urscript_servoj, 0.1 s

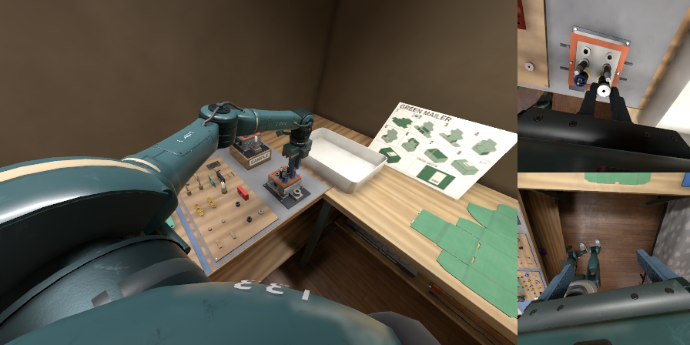R joints -13 131 40 98 -46 102 -148, 367 -310 493, 0 0 -100, 0 -100 0, 110. L joints 84 28 -99 49 -86 78 96, 613 272 117, 0 0 -100, 97 -26 0, 23. Torso joints 475. Base. Head 38 42. Camera 95 52 580, 58 46 -67, 62 -79 0
servoj([-0.2285, 2.2939, 0.6967, 1.7063, -0.8053, 1.7770, -2.5773]) # right
rq_move(0) # right
servoj([1.4669, 0.4904, -1.7266, 0.8528, -1.5044, 1.3541, 1.6690]) # left
rq_move(202) # left
set_torso([0.475])
set_base([0.000, 0.000, 0.0000])
set_head([0.6639, 0.7341])

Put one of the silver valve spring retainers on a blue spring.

servoj([1.4545, 0.4852, -1.7278, 0.8426, -1.5068, 1.3419, 1.6649]) # left
rq_move(214) # left
set_base([0.000, 0.000, -0.0001])
set_head([0.6615, 0.7334])
